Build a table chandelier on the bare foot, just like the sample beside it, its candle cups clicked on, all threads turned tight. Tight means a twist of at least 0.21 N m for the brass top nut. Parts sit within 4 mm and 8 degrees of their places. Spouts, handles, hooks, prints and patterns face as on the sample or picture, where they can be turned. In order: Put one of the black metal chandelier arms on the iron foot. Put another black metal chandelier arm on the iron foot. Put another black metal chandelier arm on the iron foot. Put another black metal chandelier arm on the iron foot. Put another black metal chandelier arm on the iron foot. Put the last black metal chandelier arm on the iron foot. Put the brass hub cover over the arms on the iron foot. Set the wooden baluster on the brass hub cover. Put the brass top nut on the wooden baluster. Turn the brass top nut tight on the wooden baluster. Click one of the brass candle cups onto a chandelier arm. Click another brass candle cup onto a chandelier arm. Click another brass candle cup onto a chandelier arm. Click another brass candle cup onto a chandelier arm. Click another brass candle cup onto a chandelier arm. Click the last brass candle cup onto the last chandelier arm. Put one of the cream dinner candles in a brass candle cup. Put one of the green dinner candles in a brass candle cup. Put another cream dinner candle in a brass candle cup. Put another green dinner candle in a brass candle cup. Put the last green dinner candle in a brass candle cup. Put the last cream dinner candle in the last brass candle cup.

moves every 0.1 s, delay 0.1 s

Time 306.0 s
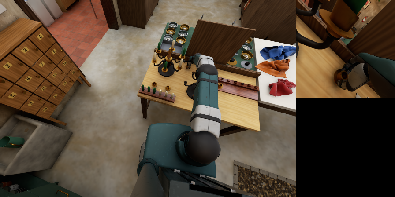C563 R596709444500600500527500596022t515528624i524565626m506565625e572610343

Ri499491498m500494498
hold
hold
R500495500
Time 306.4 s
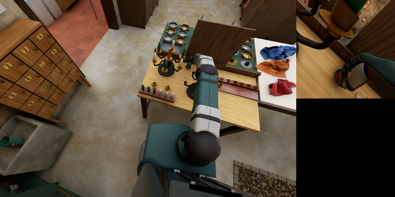C563 R596709444500600500527500596021t514529624i525565626m507565625e572610343

R500487499
R500475496500499499500
R499465491499499499500
R498459481t503514496i498491497m499493497
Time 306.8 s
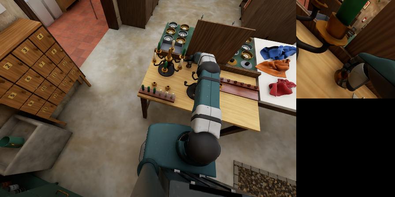C564 R596702443501600500526500597021t514529624i525565626m507565625e572598342

R498458472
R497460465498500500500t503516495i498490497
R496464460t502519494m500492497
R496469457498501500500t502520494i498489496
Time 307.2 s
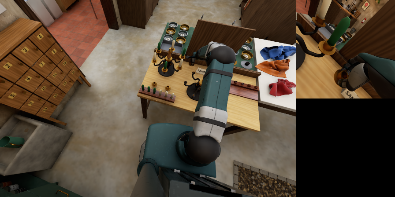C563 R594684430501600499526501597020t515529624i524564626m506564625e571572335

R496472456498501500500
R496477458
R497482463498501500500
R498488474
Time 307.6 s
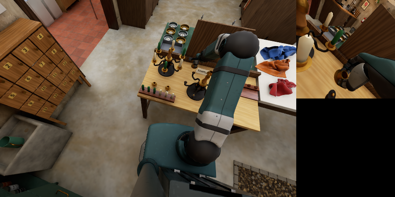C563 R593673412502600498527502596020t515529624i524564625m506564625e569555325

R499493484
R500497493t503516496i498491498m500494498
Rt503513497i498492498m500495499
Rm500495498
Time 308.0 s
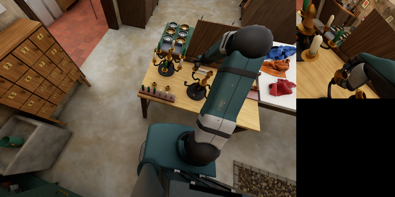C563 R593670405501600496528503596021t515529624i524565626m506564625e569551322

hold
Rt501514496
hold
hold
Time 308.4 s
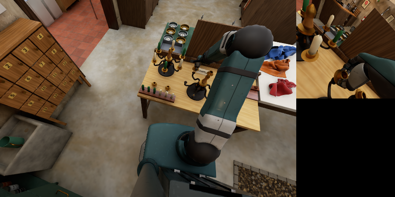C563 R593670405501600496528503596021t515528624i524565626m506564625e569552322

R500502499500501501500
R501506499501502501500
R501511499501503502500
R501515499501504502500
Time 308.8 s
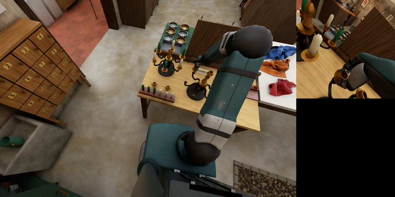C563 R593672405500600497530503595021t515529624i524565626m506564625e570553323

R501514499501503501500
R500510499
R500505499
R500502500500500500500
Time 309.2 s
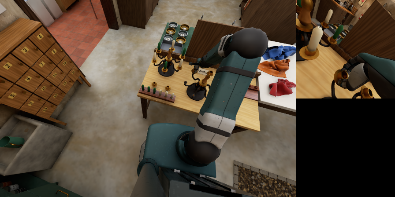C563 R593677405498600498533503594021t515529624i524565626m506564625e570555325

R500500500
hold
hold
R500502500
R500505500
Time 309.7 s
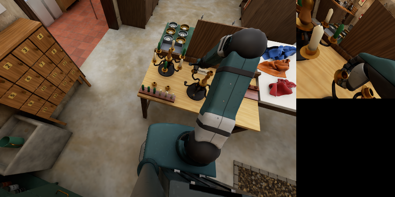C563 R593677405498600498533503594021t515529624i524565626m506564625e570556325

R500508500
R500511500t502515496i498490497m500494498
R500512499t502517495i498489497m500493498
R500513499t502519494i498488496
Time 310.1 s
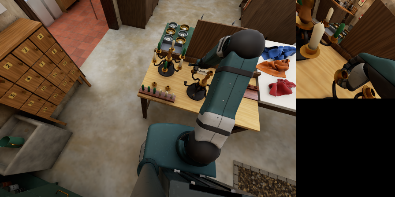C563 R593679406498600498533502594021t515529624i524565626m506564624e571557327

R500513499t502520494i499489497m500492497
hold
hold
hold
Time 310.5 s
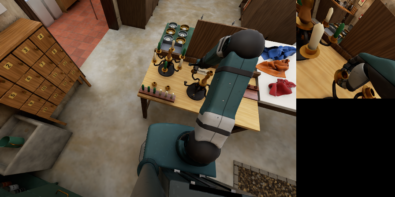C563 R593678406498600498533502594020t515528624i525564625m507564624e571557327

hold
R500510499
R500504499
R500498499
R500493499
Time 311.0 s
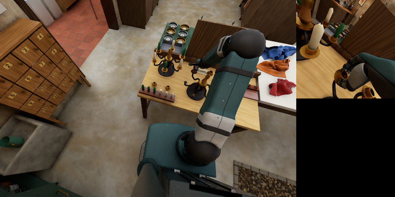C563 R593678405498600498533503594020t515529624i525564626m507564625e570556325

Rt501517495i498491497m499493497
R500497500t501514496i498493498m499495498
Rt502514496
Rm500495498
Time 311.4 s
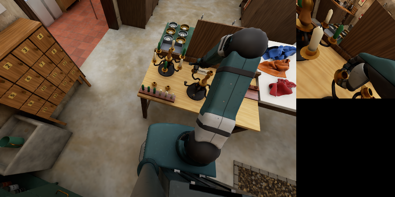C563 R593676405498600498533503594021t514528624i524564626m506564625e570555325

hold
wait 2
R501502500
R501504500
R500503500
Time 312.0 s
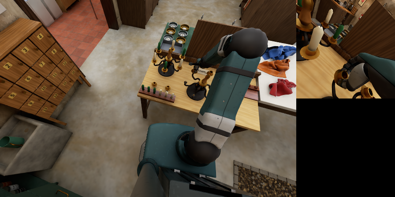C563 R593677405498600498533503594021t515529624i524565626m506564625e570555325

R500501500
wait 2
Rt501507498i499496499m500497499
R500501500t499500500i500499500m500499500
R500500500t500498500i500502500m500502500
R500498499t500496500i500504500m500504500
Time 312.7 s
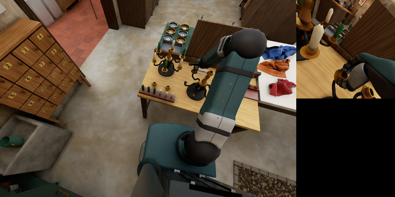C563 R593678405498600498533503594023t515527624i524566626m506565625e570556325

R500493499t500492500i500510500m500510500
R499487499i499509499m500509500
R493480497500499500500i500505499m500505500
R485474494500498500500i500501500
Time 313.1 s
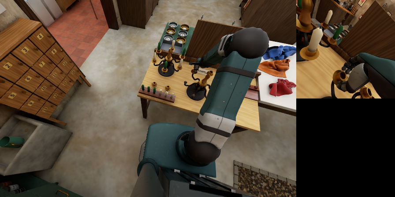C563 R593675405498600498533502594038t515521624i524574626m506573625e570554324

R471475488500495500500i500499500
R459479483500493500500
R452484481500492500500
R450488481500491500500
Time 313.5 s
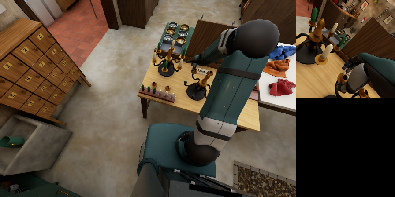C563 R578664399499600499525502597041t515519624i524574625m506574625e561542314

R448490483500490500500
R447490487500489500500
R445490491500488500500
R444490495500488500500
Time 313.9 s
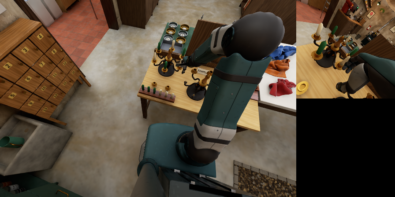C563 R559659392499600499512501599041t515519624i524574625m506574625e554537309

R444490500500488500500
R445491503499488500500
R447499505500489501500
R451510506500491501500
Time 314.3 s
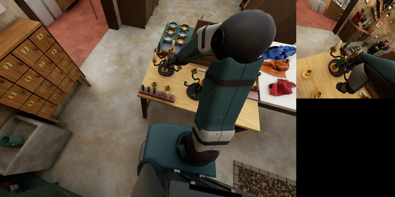C563 R536655391500600499493501600041t515519624i524574625m506574625e546535306

R460527506500492500500
R468540505500493500500
R476548503501496501500
R483552502501497501500
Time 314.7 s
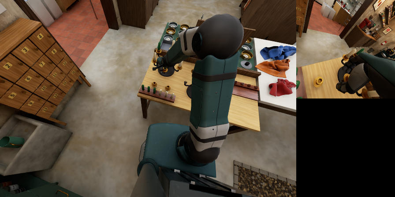C563 R519666393501600498480502598041t515519624i524574625m506574625e538542315

R490554501
R494553500501499500500
R496548500501499500500
R498541500
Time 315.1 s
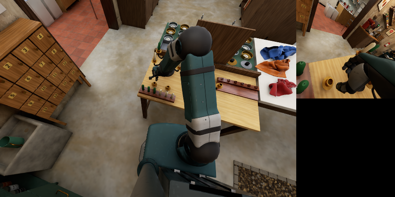C564 R514692394500600499477501597041t515519624i524574625m506574625e532561330

R499529500
R500518499
R500508499
hold
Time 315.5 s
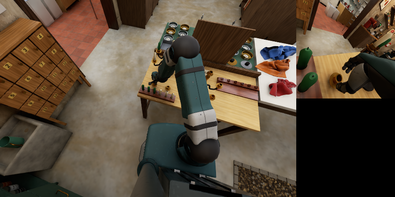C563 R513703394500600499477501597041t515519624i524574625m506574625e531568334

hold
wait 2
R500503500
R500506500
R501511500
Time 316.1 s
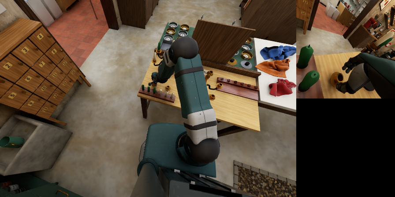C563 R513704394500600500477500597041t515519624i524574625m506574625e531570335

R501513500
R501512500
R500508500
hold
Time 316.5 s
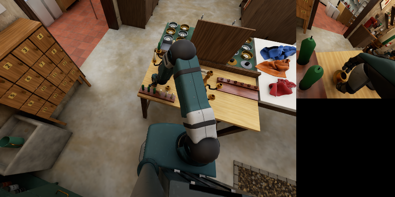C563 R513709394500600500477500597041t515519624i524574625m506574625e531574337

hold
hold
Rt501505500i500496500m500496500
hold
Rt500505500i500496500m500496500
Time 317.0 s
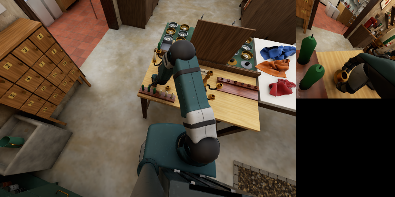C563 R513709394500600500477500597034t515522624i524571625m506572625e531574337

Rt500504500i500496500m500496500
Rt500504500i500496500m500496500
Rt500504500i500496500m501496500
Rt500504500i500496500m501496500
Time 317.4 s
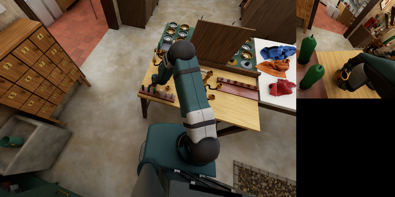C563 R513709394500600500477500597026t515526624i524567625m506567625e531574337

Rt500499500i500496500m500496500
Rt500504499i500499500m500499500
Rt501512497i499497499m499497498
Rt502520494i499494498m500494497
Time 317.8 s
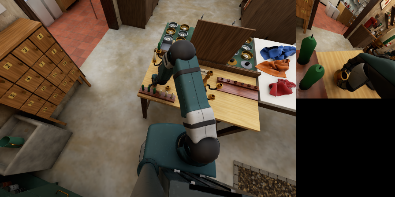C563 R513709394500600500477500597023t515527624i524566625m506565625e531574337

Rt502520494i499492497m500492497
Ri498490497m500491497
Ri498490497
hold
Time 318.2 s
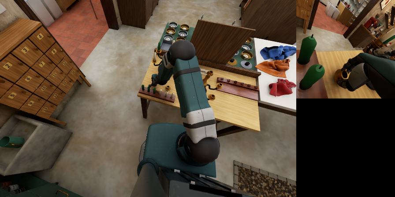C563 R513709394500600500477500597021t515529624i524566625m507565625e531574337

hold
R500494500
R501487499
R502475498
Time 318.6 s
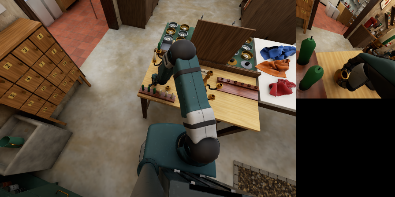C564 R513708394500600500477500597021t515529624i524566625m507565625e531573337

R505464497
R512457493500501499500
R520456487500502499500
R529464481500504499500
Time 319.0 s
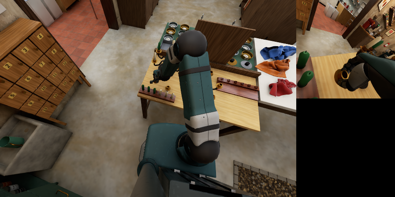C563 R519689390501600500478500598021t515529624i524566625m507565625e535556328

R537473477500506499500
R543480478499508499500
R548484481499509499500
R551486487500510499500
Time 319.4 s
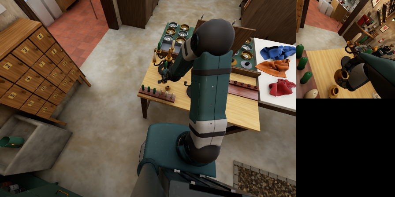C563 R536679381502600500490500599021t515529624i524566625m507565625e545545319

R553486493500511499500
R554486497499512499500
R553487499499511499500
R549488502500510499500
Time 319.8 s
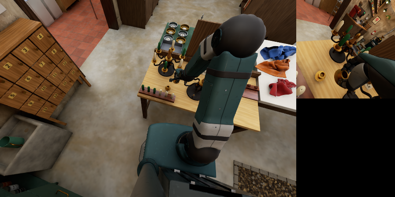C563 R558673379503600499507501600021t515529624i524566625m507565625e555541314

R542490503500508499500
R531493503500506499500
R520495502500504499500
R510498501
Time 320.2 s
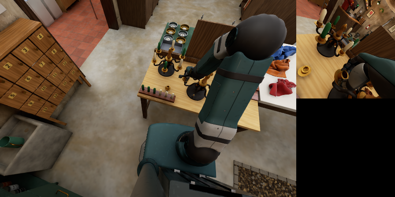C563 R572670381504600499516500599021t515529624i524566625m507565625e560540311

R504499500
hold
hold
hold
hold
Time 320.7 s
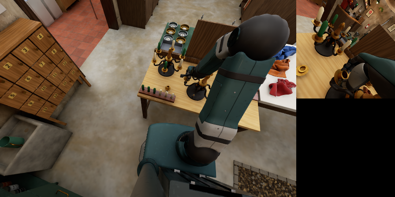C563 R573670381504600499516500599021t515529624i524566625m507565625e560540311

hold
R500504499501500500500
R501508499502501500500
R501513499
R501515499501501500500
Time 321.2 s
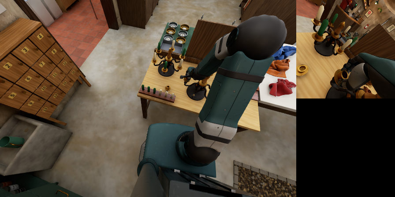C563 R573673381504600501517499598021t515529624i524566625m507565625e561542314

R501513500501501500500
R500509500
R500505500
R500501500
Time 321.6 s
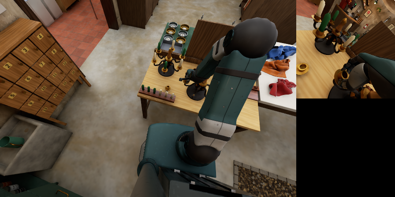C563 R573678381504600501518498598021t515529624i524566625m507565625e562545317

hold
hold
R500503500
R500506500
R500508500500500500500
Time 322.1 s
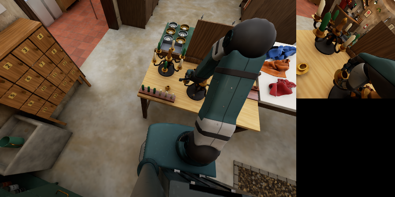C563 R573678381504600502518498598021t515529624i524566625m507565625e562545317

R500511499
R500513499
R500513499
R501514499
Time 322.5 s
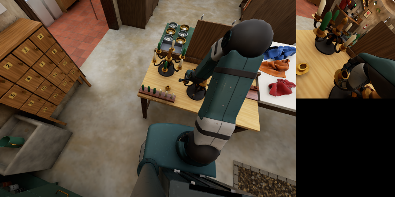C563 R573679382504600502518497598021t515530623i524566625m506565625e562546320

hold
hold
hold
R501511499
R501505499
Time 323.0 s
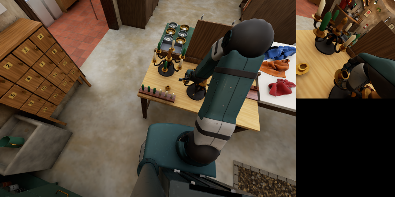C563 R573678382504600501518498598021t515529623i524566625m506565625e562545319

R500499499
R500494499
R500494499
hold
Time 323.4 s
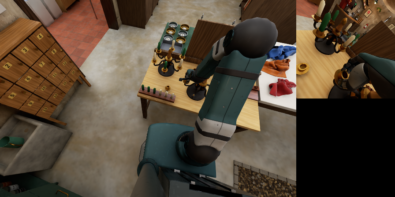C563 R573677380504600501518498598021t515529624i524565625m506565625e562544316

hold
hold
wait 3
R500502501
R500504501
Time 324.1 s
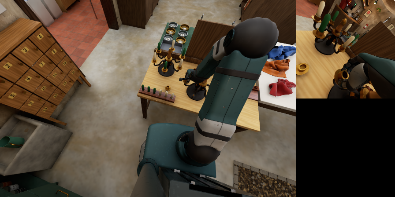C563 R573677380504600501518498598021t515529624i524565625m506565625e562544317

R500503500
hold
hold
R500501500t501509498i499495499m500496499
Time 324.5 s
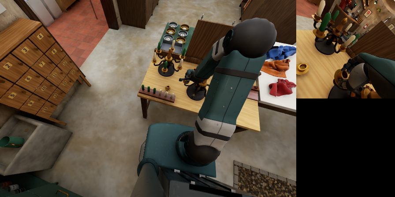C563 R573678381504600502518498598021t515529624i524566625m506565625e562545317

R500502500t501500500i500499500m500499500
R500501500t500498500i500502500m500502500
R500499499t500496500i500504500m500504500
R500494500t500492500i500508500m500509500
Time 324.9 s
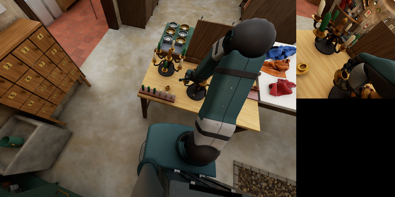C563 R573678381504600502518498598026t515526624i524568625m506567625e562545317

R499488500i500508500m500508500
R495485500500499500500i500504500m500505500
R489487501500498500500m500501500
R479497504500496501500
